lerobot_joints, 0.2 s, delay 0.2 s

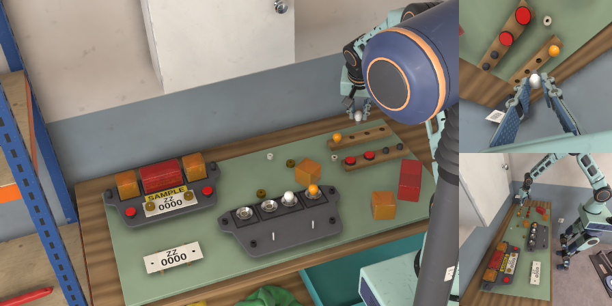R joints 13 45 9 88 -28 31 46, 669 -124 142, 30 -19 -93, 53 85 0, 23. Torso joints 427. Base. Camera -565 561 1187, 74 -18 -64, -30 -95 -8
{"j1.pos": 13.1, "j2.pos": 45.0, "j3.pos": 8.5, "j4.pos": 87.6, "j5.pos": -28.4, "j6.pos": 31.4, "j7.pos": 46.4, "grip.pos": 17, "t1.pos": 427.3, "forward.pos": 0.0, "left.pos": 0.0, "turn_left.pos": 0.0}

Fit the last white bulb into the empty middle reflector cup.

{"j1.pos": -0.1, "j2.pos": 38.5, "j3.pos": 3.8, "j4.pos": 98.4, "j5.pos": -30.9, "j6.pos": 30.4, "j7.pos": 63.7, "grip.pos": 10, "t1.pos": 426.8, "forward.pos": 0.0, "left.pos": -0.3, "turn_left.pos": 0.0}
